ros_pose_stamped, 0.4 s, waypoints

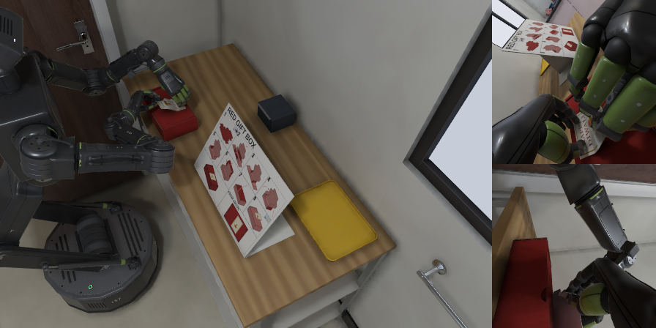R 434 115 110, 89 11 -45, 15 85 51, 0, tips 15 43 124, 21 52 125, 4 54 125, -12 48 121, -27 51 109. L 517 109 90, 25 6 -97, -23 97 0, 28, tips 15 -25 124, 21 -68 125, 4 -68 125, -13 -69 121, -28 -71 109. Base. Camera 224 -1043 1188, 29 54 -79, 90 -44 3
right_pose: {position: {x: 0.4343, y: 0.1154, z: 0.1099}, orientation: {x: 0.203, y: 0.826, z: 0.185, w: 0.492}}
right_gripper: {position: 0.0000}
right_thumb: {thumb_x: 0.0151, thumb_y: 0.0428, thumb_z: 0.1245}
right_index: {index_x: 0.0214, index_y: 0.0524, index_z: 0.1253}
right_middle: {middle_x: 0.0042, middle_y: 0.0540, middle_z: 0.1246}
right_ring: {ring_x: -0.0118, ring_y: 0.0484, ring_z: 0.1206}
right_little: {little_x: -0.0274, little_y: 0.0505, little_z: 0.1094}
left_pose: {position: {x: 0.5165, y: 0.1092, z: 0.0901}, orientation: {x: -0.113, y: 0.985, z: 0.015, w: 0.126}}
left_gripper: {position: 0.0279}
left_thumb: {thumb_x: 0.0152, thumb_y: -0.0252, thumb_z: 0.1242}
left_index: {index_x: 0.0210, index_y: -0.0682, index_z: 0.1253}
left_middle: {middle_x: 0.0042, middle_y: -0.0680, middle_z: 0.1249}
left_ring: {ring_x: -0.0125, ring_y: -0.0691, ring_z: 0.1214}
left_little: {little_x: -0.0276, little_y: -0.0712, little_z: 0.1091}
base: {forward: 0.0000, left: 0.0000, turn_left: 0.000}

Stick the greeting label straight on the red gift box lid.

right_pose: {position: {x: 0.4342, y: 0.1154, z: 0.1102}, orientation: {x: 0.203, y: 0.826, z: 0.185, w: 0.491}}
right_thumb: {thumb_x: 0.0162, thumb_y: 0.0506, thumb_z: 0.1220}
right_index: {index_x: 0.0206, index_y: 0.0457, index_z: 0.1226}
right_middle: {middle_x: 0.0039, middle_y: 0.0509, middle_z: 0.1227}
right_ring: {ring_x: -0.0118, ring_y: 0.0485, ring_z: 0.1206}
right_little: {little_x: -0.0275, little_y: 0.0505, little_z: 0.1094}
left_pose: {position: {x: 0.5142, y: 0.1077, z: 0.0794}, orientation: {x: -0.113, y: 0.985, z: 0.015, w: 0.126}}
left_gripper: {position: 0.0284}
left_thumb: {thumb_x: 0.0154, thumb_y: -0.0250, thumb_z: 0.1242}
left_index: {index_x: 0.0209, index_y: -0.0689, index_z: 0.1254}
left_middle: {middle_x: 0.0042, middle_y: -0.0682, middle_z: 0.1249}
left_ring: {ring_x: -0.0125, ring_y: -0.0690, ring_z: 0.1214}
left_little: {little_x: -0.0276, little_y: -0.0710, little_z: 0.1091}
base: {forward: 0.0002, left: -0.0001, turn_left: 0.000}
